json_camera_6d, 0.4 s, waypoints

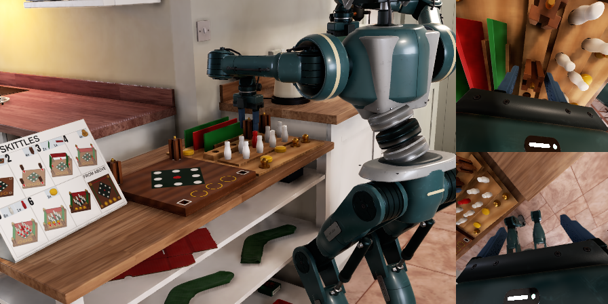R 413 -346 1874, 4 95 30, 89 -17 43, 110. L 79 -97 1938, 5 95 30, 73 17 -66, 53. Base. Camera 1295, -4 -95 -30
{"right": {"position": [0.413, -0.346, 1.874], "rotation": [-0.460, -0.246, 0.853, 0.887, -0.172, 0.428], "gripper": 0.110}, "left": {"position": [0.079, -0.097, 1.938], "rotation": [0.682, -0.249, 0.688, 0.730, 0.168, -0.663], "gripper": 0.053}, "base": [0.000, 0.000, 0.000]}

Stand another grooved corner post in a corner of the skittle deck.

{"right": {"position": [0.413, -0.346, 1.874], "rotation": [-0.460, -0.246, 0.853, 0.887, -0.172, 0.428], "gripper": 0.110}, "left": {"position": [0.079, -0.097, 1.938], "rotation": [0.682, -0.250, 0.688, 0.730, 0.169, -0.662], "gripper": 0.021}, "base": [0.000, 0.000, 0.000]}
